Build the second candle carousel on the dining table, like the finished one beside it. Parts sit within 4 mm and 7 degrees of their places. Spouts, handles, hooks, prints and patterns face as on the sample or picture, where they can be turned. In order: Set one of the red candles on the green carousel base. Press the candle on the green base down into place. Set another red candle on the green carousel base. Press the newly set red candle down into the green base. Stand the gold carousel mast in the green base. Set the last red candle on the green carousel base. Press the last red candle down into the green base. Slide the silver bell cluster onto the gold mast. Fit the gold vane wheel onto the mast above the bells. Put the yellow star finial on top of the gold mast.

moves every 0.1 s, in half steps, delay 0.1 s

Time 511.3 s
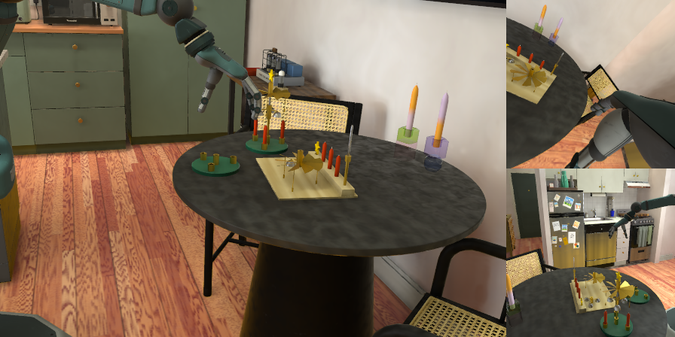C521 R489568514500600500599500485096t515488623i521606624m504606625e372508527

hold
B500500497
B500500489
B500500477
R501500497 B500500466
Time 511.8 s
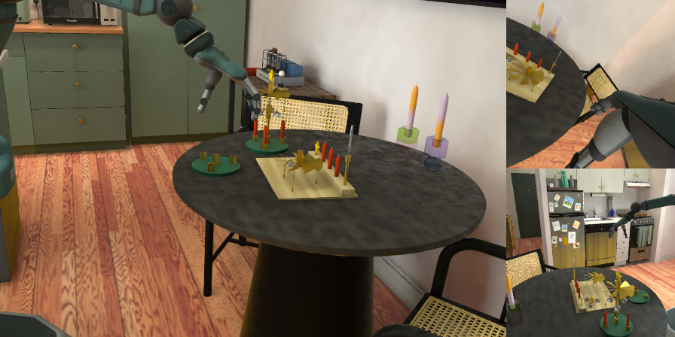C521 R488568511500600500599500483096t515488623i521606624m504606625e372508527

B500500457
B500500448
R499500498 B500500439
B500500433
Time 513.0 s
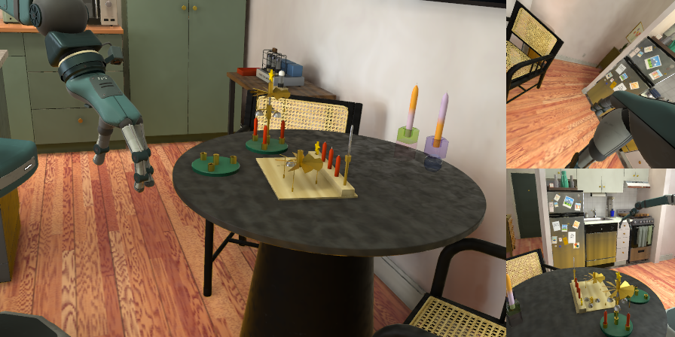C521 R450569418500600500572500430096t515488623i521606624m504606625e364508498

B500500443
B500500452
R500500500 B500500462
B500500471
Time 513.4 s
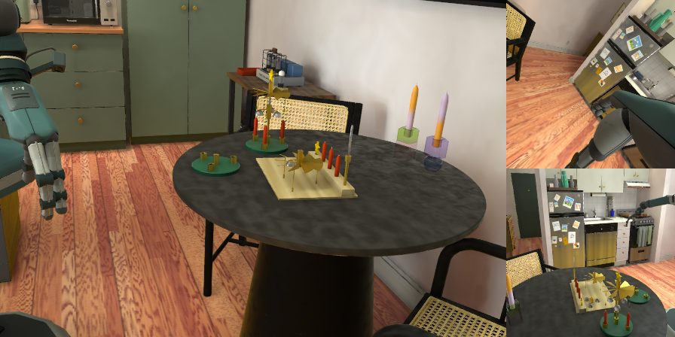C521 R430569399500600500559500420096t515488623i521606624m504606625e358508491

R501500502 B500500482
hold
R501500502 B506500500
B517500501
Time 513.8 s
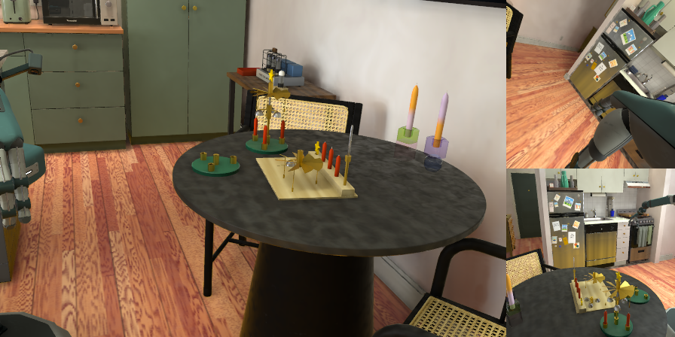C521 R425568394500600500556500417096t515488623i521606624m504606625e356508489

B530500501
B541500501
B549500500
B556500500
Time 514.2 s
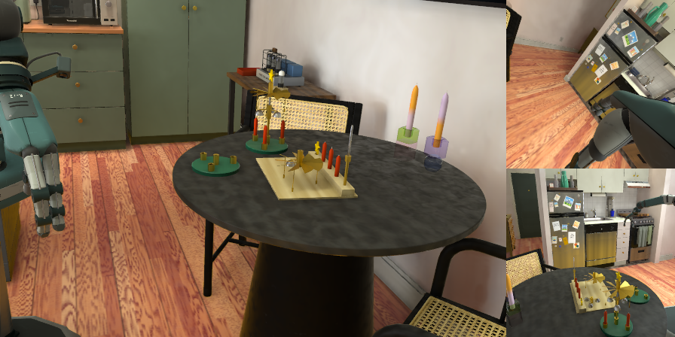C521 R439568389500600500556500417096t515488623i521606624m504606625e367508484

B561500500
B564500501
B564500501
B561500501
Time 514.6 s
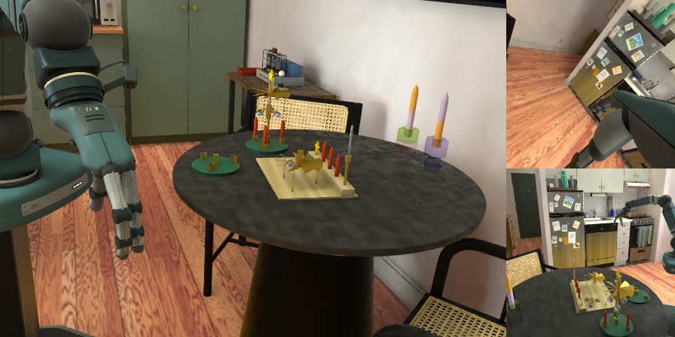C521 R464569379500600500556500417096t515488623i521606624m504606625e391508475

B556500500
B549500500
B539500500
B529500500
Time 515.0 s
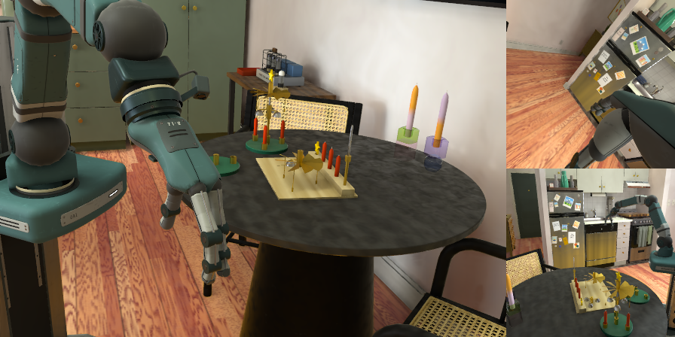C521 R486569370500600500556500417096t515488623i521606624m504606625e414508465

B517500500
hold
hold
hold
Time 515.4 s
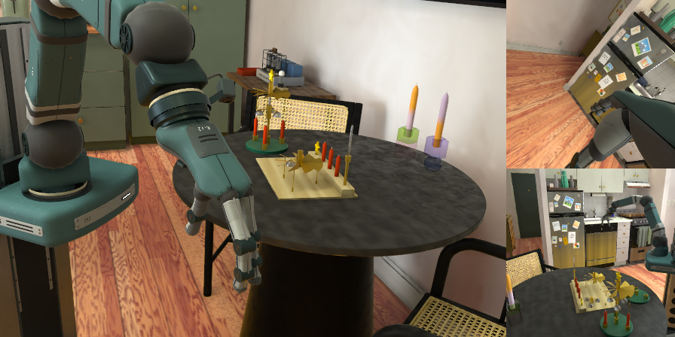C521 R492569368500600500556500417096t515488623i521606624m504606625e422508462

hold
hold
hold
hold
Ri499500500m500490500
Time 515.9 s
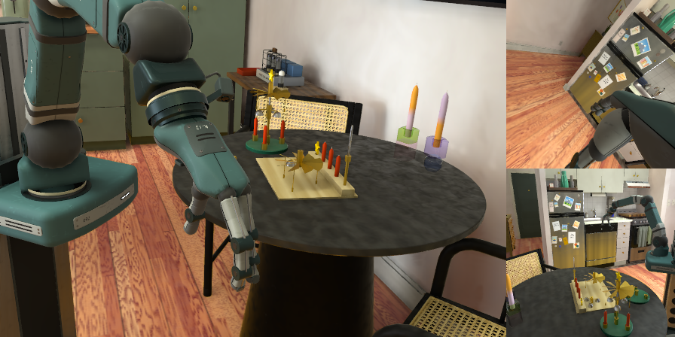C521 R491569368500600500556500417096t515488623i521606624m504606625e422508462

Ri497500500m500466493
Ri495500500m501445471
Ri495500500m502450457
Rm502471461
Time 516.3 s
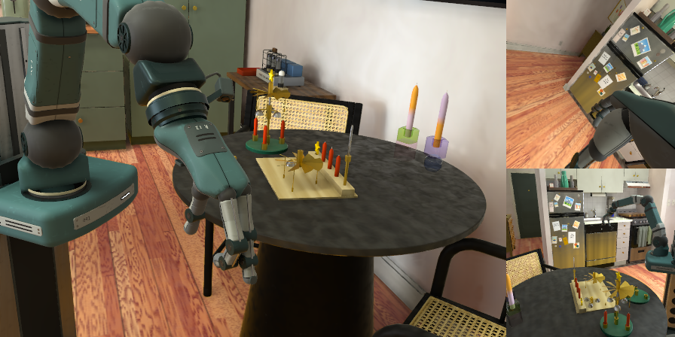C521 R491569368500600500556500417080t515488623i517605624m504561609e422508462

Rm501491478
Rm500498492
Rm500500494
R499500503t500506502i500488502
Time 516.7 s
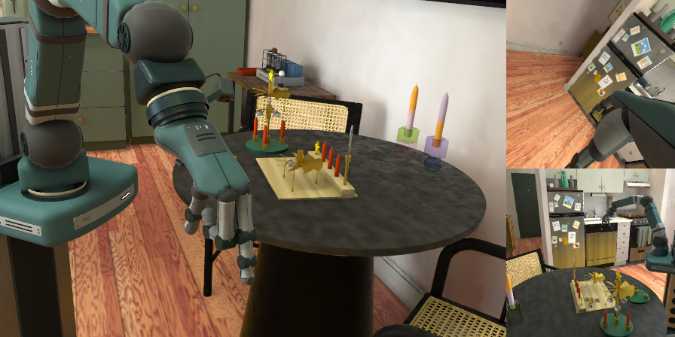C521 R491569368500600500556500417072t515488623i515605624m506544578e422508462

R501502513500498500500t500512502i500483502
R504504530t500511501i500484501
R508506556501496497500t500511500i500489500
R512508579500494496500t500509499i500489499
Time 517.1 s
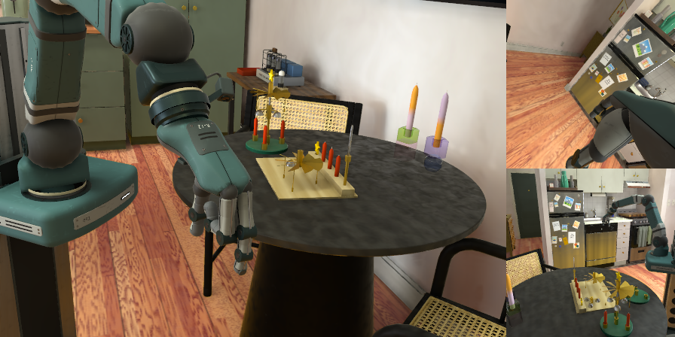C521 R492569373501600500557500418052t515499625i515588626m506544574e421507464

R517512595501492495500t500510500i500489500
R517514604503492493500t500511500i500488500
R518514608503492493500t500512500i500488500
R518514608503492493500t500510500i500488500
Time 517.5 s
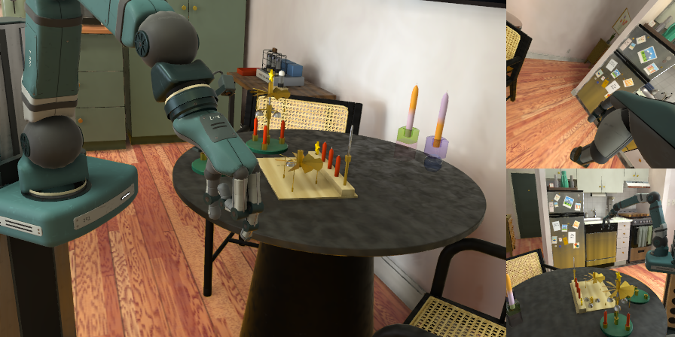C521 R495572393505600501562498421033t515511625i515575625m506544574e415502476

R518514605505492492500t500509500i500495500
R520514607505492492500t500510500i500495500
R518514608505490492500t500510500
R518514608505488492500t500503499i500494499
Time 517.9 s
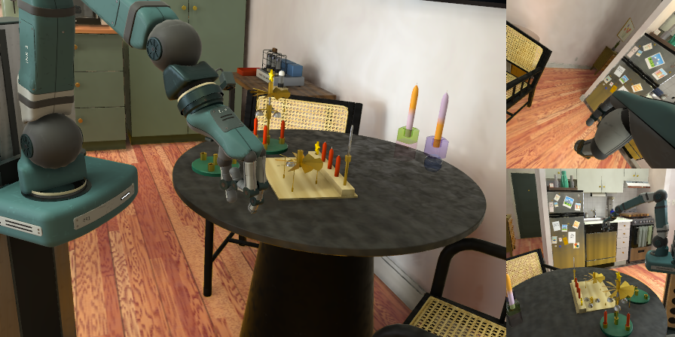C521 R499575416511599504566496425017t515523625i516567626m506544574e408499488

R518514608505488492500t501513496i502483495m500500498
R517514611508488493500t500505499i500495499m500500499
R514512610508486493500t501514497i502490497m500500498
R514512610508484493500t499497501i499506502m500500501
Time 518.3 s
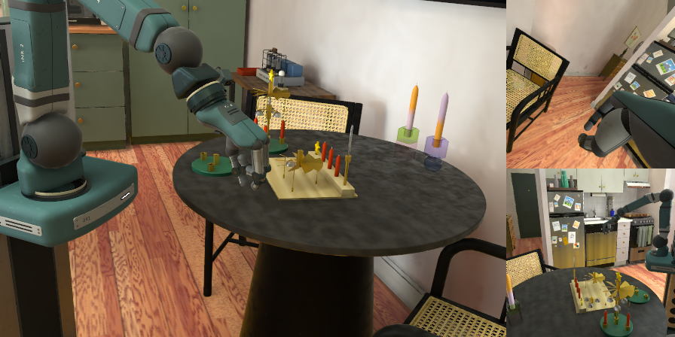C521 R501578440516598509573494432002t516532623i516556623m506544573e400499495

R514512610508484493500t499496502i498509502
R515512612508484493500
R515512612508482493500i499506501
R513512611508482493500
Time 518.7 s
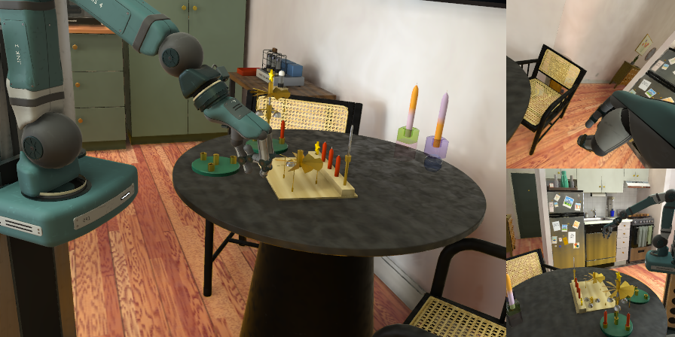C521 R504581463519597515580493441009t515530624i515563625m506544574e393499497

R513512611509482495500
R513510611509480495500
R512512614509480495500
R510510615511480496500
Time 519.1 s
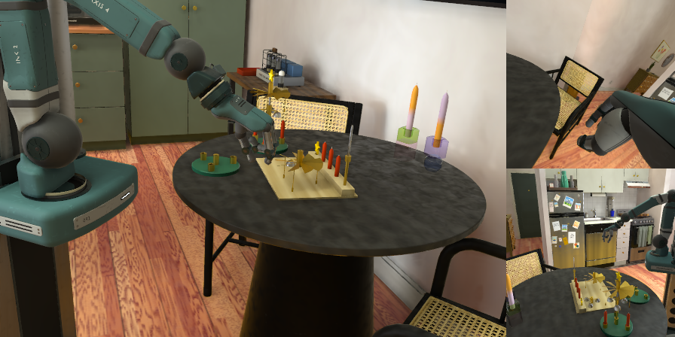C521 R506584486521595523588493452010t515529625i515564625m506544574e389499496

R509510613511480496500
R509510613510480497500
R509510613511480498500
R507510614511480498500
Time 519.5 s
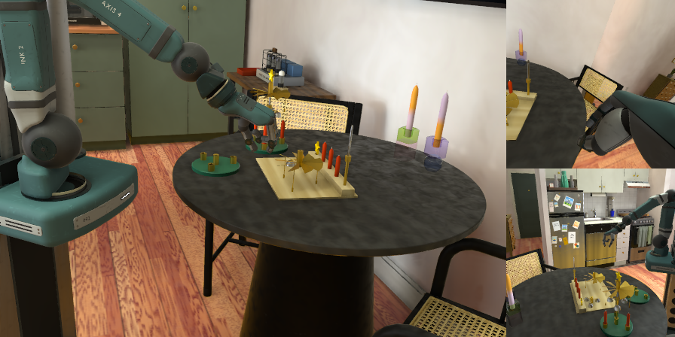C521 R508586509519593532594493465010t515529625i515564625m506544574e391499494

R507510614511482498500
R505510614511482498500
R505510614511482498500
R505508614511482498500
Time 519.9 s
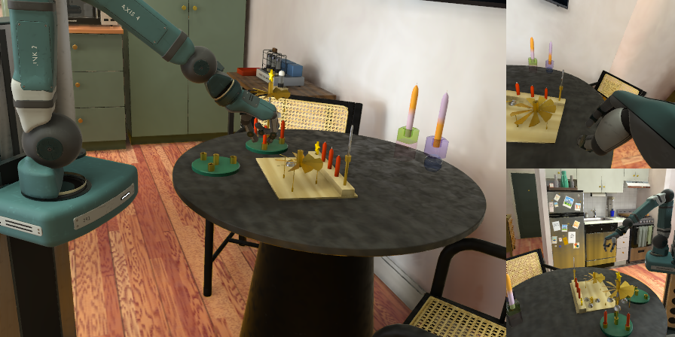C521 R508589533515590541597494478010t515529625i515564625m506544574e398499494

R505508614511484498500
R503508607510484501500
R501508595508486502500
R502506578507490500500
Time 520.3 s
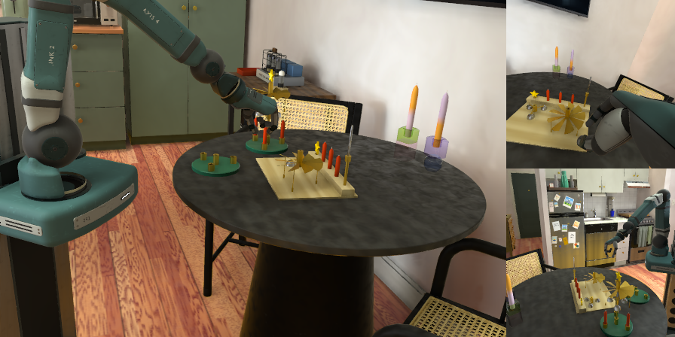C521 R509590556509587548599495489010t515529625i515564625m506544574e408499498

R502502555504492500500
R501502532
R500500516
hold
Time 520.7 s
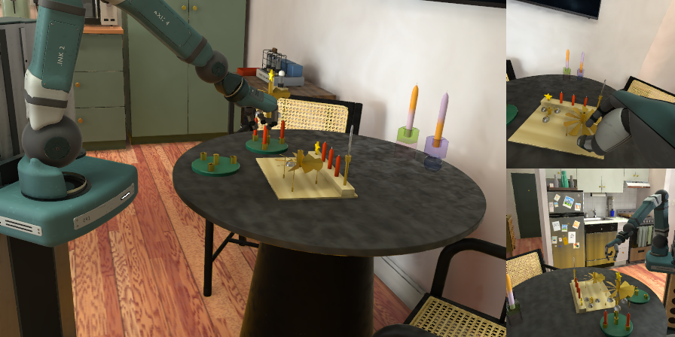C521 R509591566507586551600496494010t515529625i515564625m506544574e413500501

R498500501
hold
R503500501
R512504505
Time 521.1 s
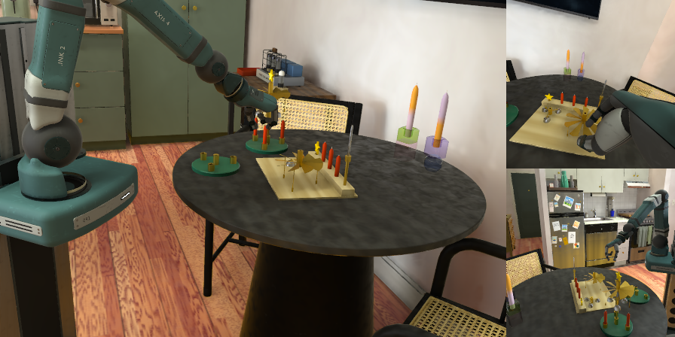C521 R509591566507586551600496494010t515529625i515564625m506544574e413500502

R524510509
R545516513500502500500
R564522518500504500500
R580528525
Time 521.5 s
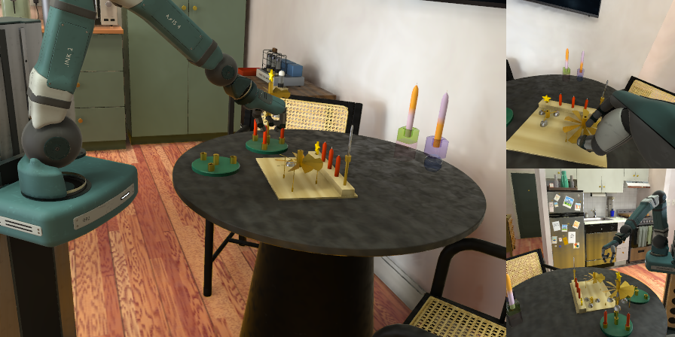C521 R517594568507586551600496493010t515529625i515564625m506544574e419501505

R587530529502504499500
R588528531
R591528532
R591528532499502498500
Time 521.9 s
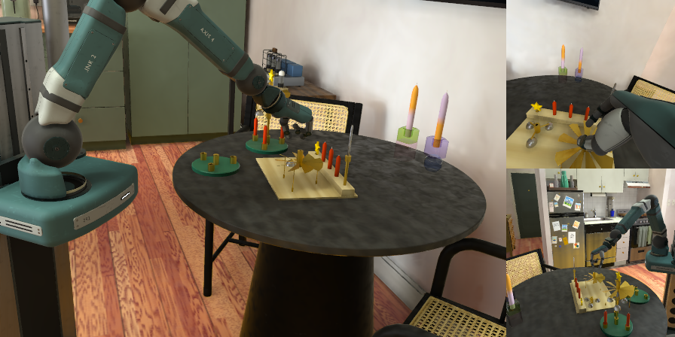C521 R535600576508586551600496491010t515529625i515564625m506544574e435508513

R588526531
R581524531502502499500
R570522528
R554516521
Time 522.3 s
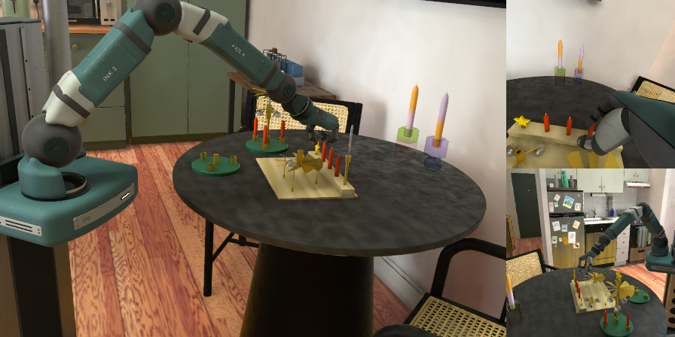C521 R554606583508586550599496490010t515529625i515564625m506544574e450520520

R537512515
R521508511
R509506507
hold
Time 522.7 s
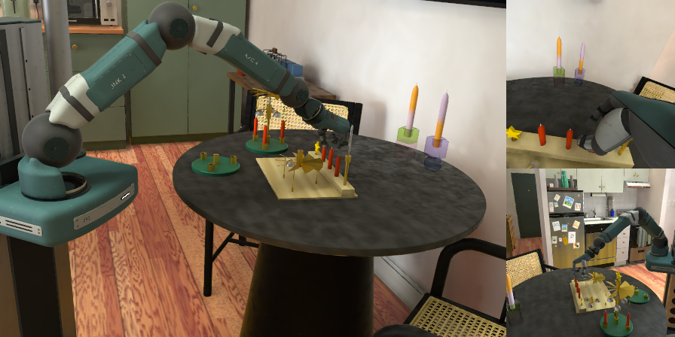C521 R561609586509586551599496490010t515529625i515564625m506544574e457527523

R500500500
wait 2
R501510509500498500500
R502522520
R505530527500496500500
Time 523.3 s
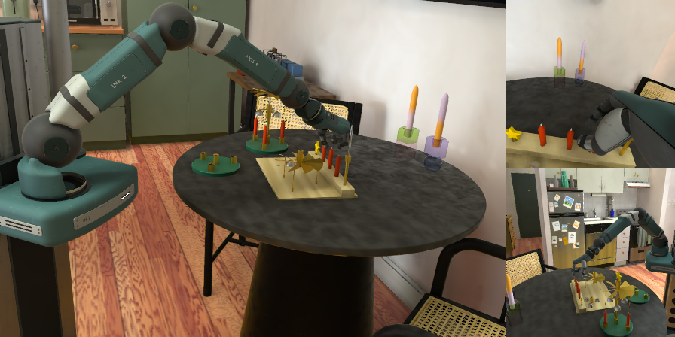C521 R561610587509586551599496490010t515529625i515564625m506544574e458528524

R504532530500496500500
R501524525
R500516516500498500500
hold
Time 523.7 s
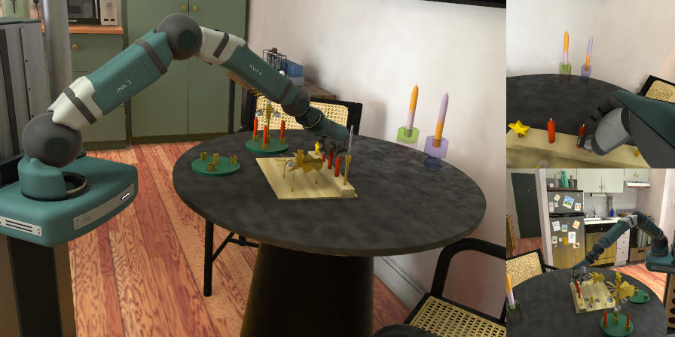C521 R562616593507586551600496493010t515529625i515564625m506544574e460533528

hold
hold
Rt500506500i500496501
R500500500
Rt500506500i500495500
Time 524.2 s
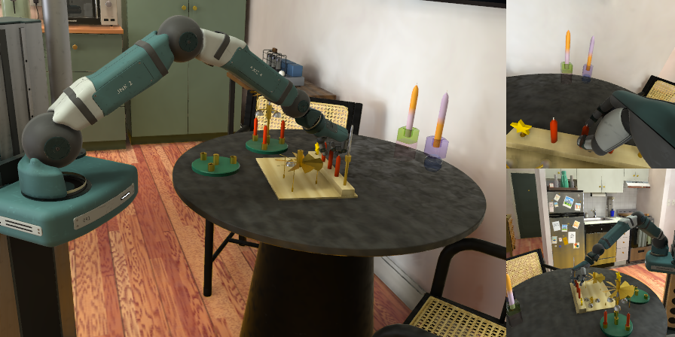C521 R562617594507586551600496493009t515530625i515564625m506544574e461534528

Rt500506500i501492500
Rt500505500i501493500
Rt501503498i501495498
Rt501508497i502492496m500500498
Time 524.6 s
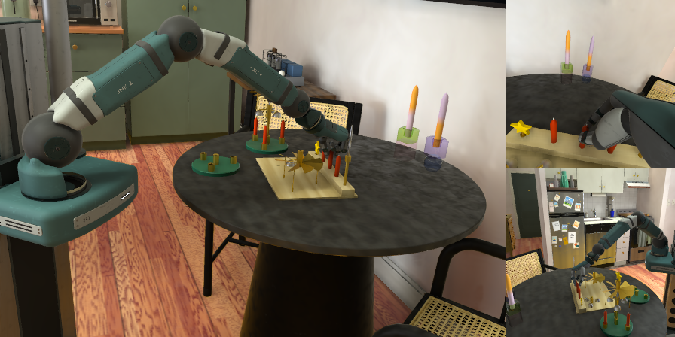C521 R562617594507586551600496493001t515535625i516559627m506544574e461534528

Rt501512495i502489495m500500497
R500496500i501490496m500500497
R500486500m500500497
R500474500m500500497
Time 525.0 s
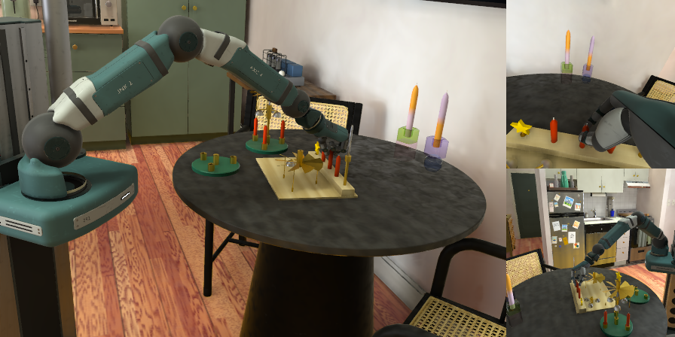C521 R562617594507586551600496493000t515536624i516558625m506544572e461534528

R500462500t501510497m500500497
R497454499
R491464501m500500497
R481478504499498498500
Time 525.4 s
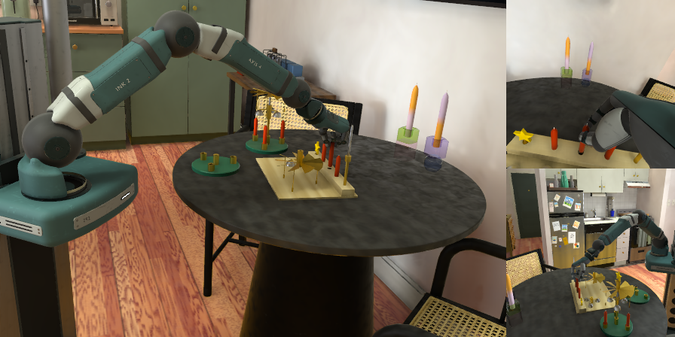C521 R562609594507586551600496493000t515536624i516558625m506544568e459531527

R458480508499494498500
R433476512499492498500m500500497
R413472514499490498500
R402474519500488500500
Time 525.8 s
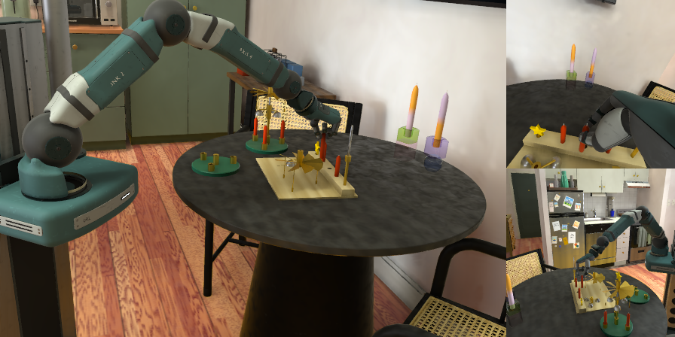C521 R553604596506586551600495497000t515536624i516558625m506544566e453524526

R396478520500488500500m500501498
R396480520498486501500
R394486521498486501500
R392490522500484500500
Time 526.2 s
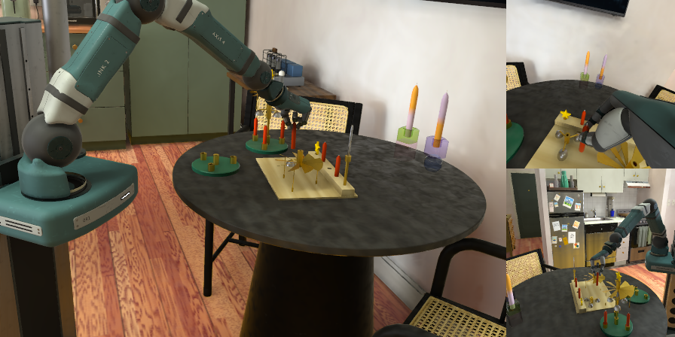C521 R531599599502586551600494506001t515536624i516558625m506545563e439513523

R392496522500484500500
R392500522498484501500
R392504522499484503500
R395508523501484502500
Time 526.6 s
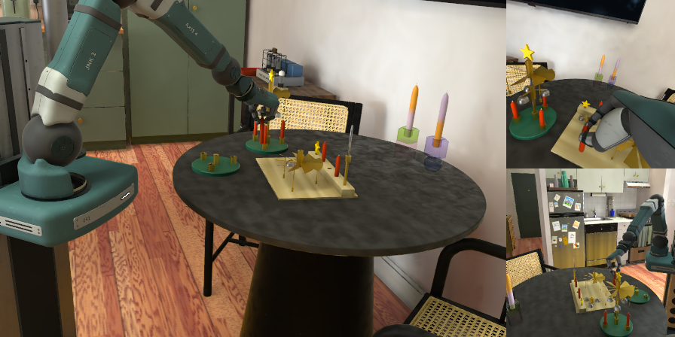C521 R508598603497586551598493518001t515536624i516558625m506546563e428507519

R395516523501482502500
R394522521499482503500
R400526520499484503500
R409528519499484503500
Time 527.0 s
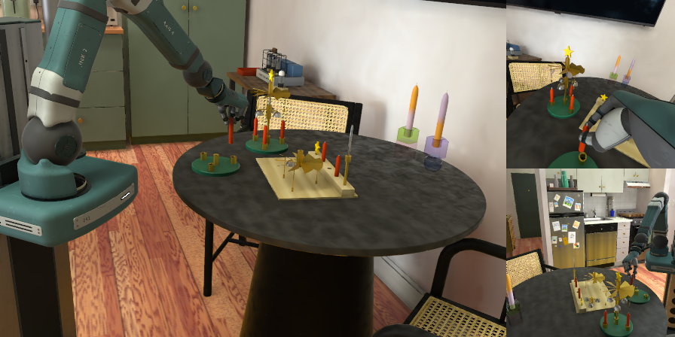C521 R485601607490586550595494530001t515536624i516558625m506546563e420504517

R430526516499488503500
R449522512501492502500
R470518508501496502500
R486514504
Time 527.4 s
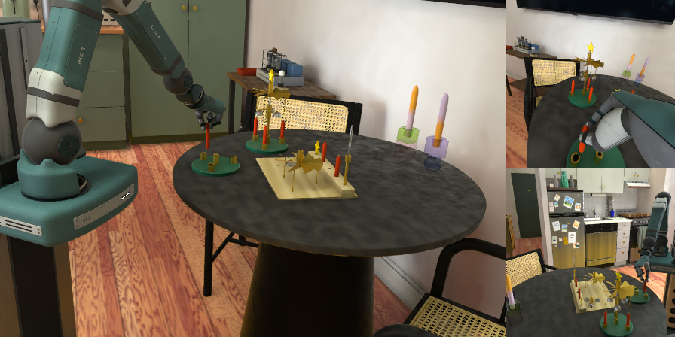C521 R470607610484586549592495538001t515536624i516558625m506546563e417504518

hold
hold
hold
R500500500
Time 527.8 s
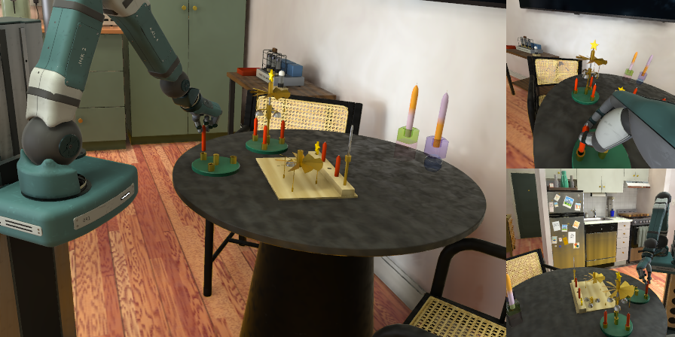C521 R468608610483586549592496539001t515536624i516558625m506546563e417504519

hold
R499502498
R497504499
R497504499
R500504500
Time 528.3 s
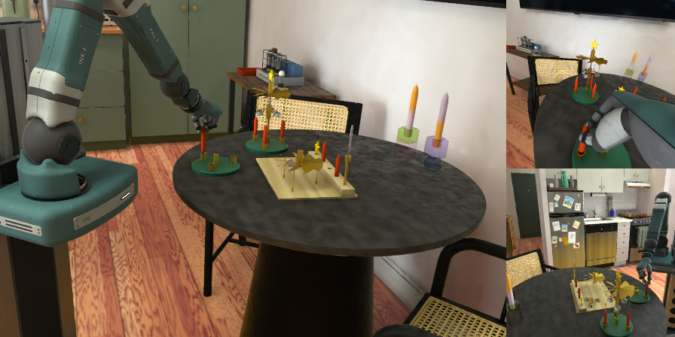C521 R468609610483586549592496539001t515536624i516558625m506546563e417504519

R500508500
R500510500
R499510498t502511497
R499510498
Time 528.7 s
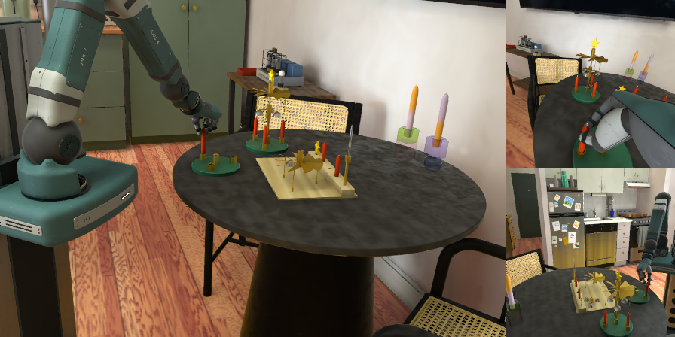C521 R468611610483586549592496539001t515536624i516558625m506546563e418504520

hold
hold
R500506500t501512496i502488496
R503510501t501513496i502487496
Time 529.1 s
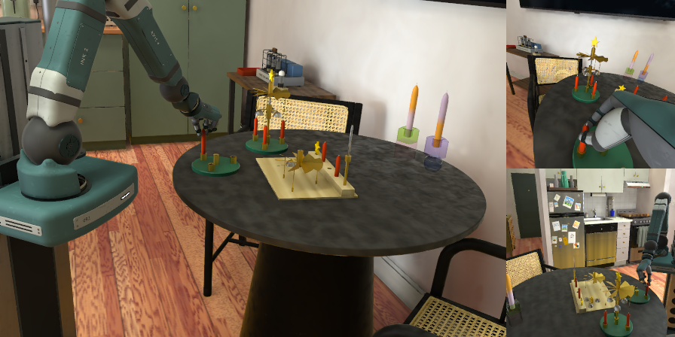C521 R468611610483586549592496539001t516536624i516558625m506546563e418505521

R503514501499502503500
R500514500
hold
R499510498
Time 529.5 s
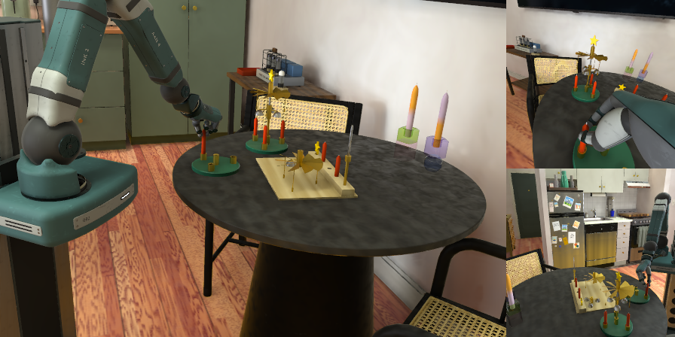C521 R468612610483585550592496538000t517537624i516558626m506545563e419505522

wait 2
R499504498t500506498i501493498
R499500498t500499500i500499500
R500500500t500498500i500502500
R500496500t500496500i499504500
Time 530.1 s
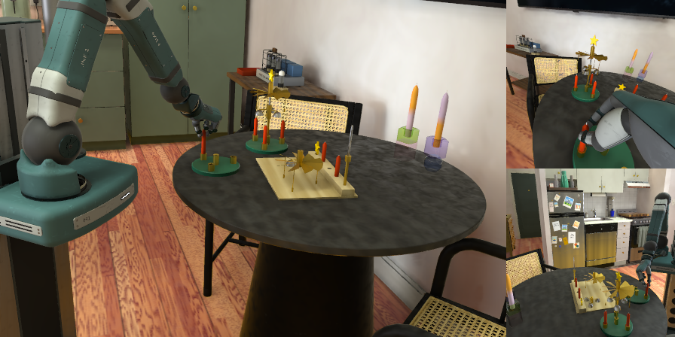C521 R468612610483585549592496538001t516536624i516559626m506545563e418505521

R500484500t500494500i500506499m500500502
R497472499t499495500i499505499m500498507
R489466497500498500500i500503500m500499505
R484466496m500499507
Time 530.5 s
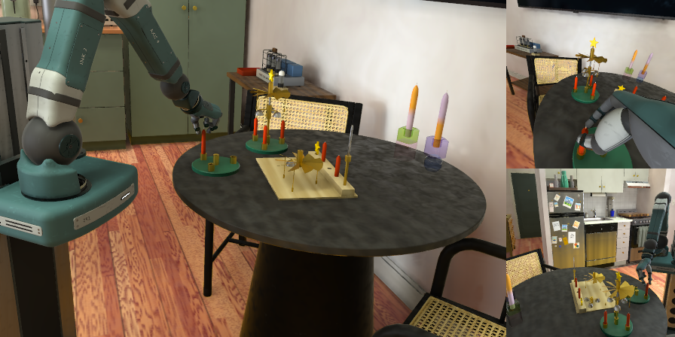C521 R468609610483585549592497538009t516530624i515564625m506545565e417504519

R483478494500498500500i500499500m500501504
R484490496500498500500
R490498499m500500502
Rm500500502
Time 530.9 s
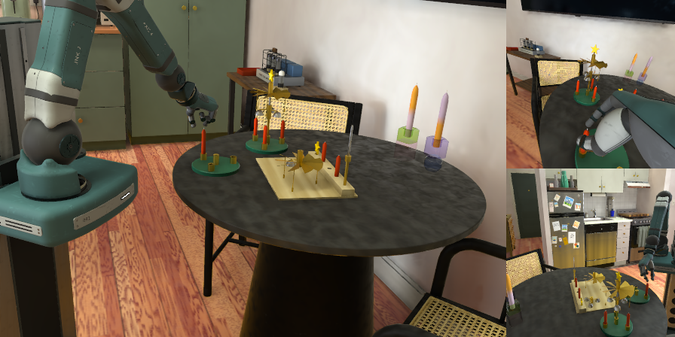C521 R464604609482585549592497540010t516529624i515565625m506544571e413502515

hold
Rm500500502
hold
R497506499
R496510498
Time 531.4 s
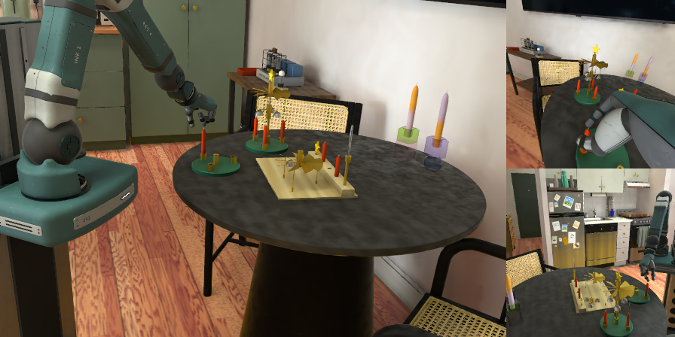C521 R464604609482585549592497540010t516529624i515565625m507544574e413502515

R499512498
R500512500
R502512499
R501518497
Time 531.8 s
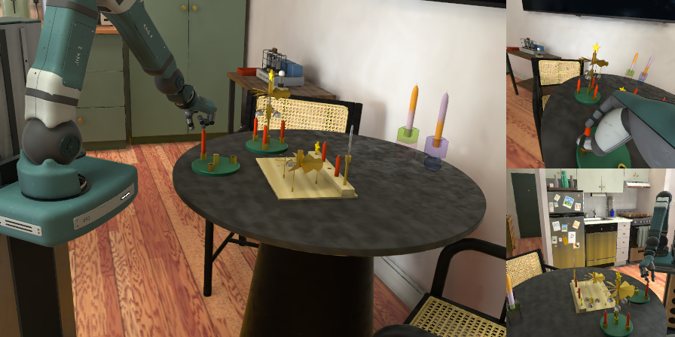C521 R464606609482585549592496540009t516529624i516563625m507544574e414502516

R499522498
R499526498i499504501
R499530498i498506502
R499532498i498509503
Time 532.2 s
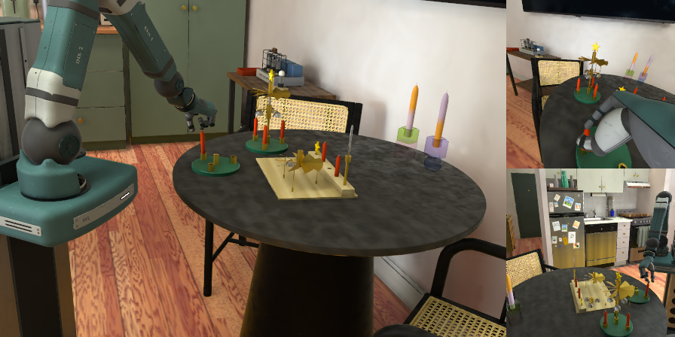C521 R464608609483585550592495540007t516529624i517558623m507544574e415503517

R497532499i497510503
R497538499i497512504
R497542499i496513503
R497540499i497512503
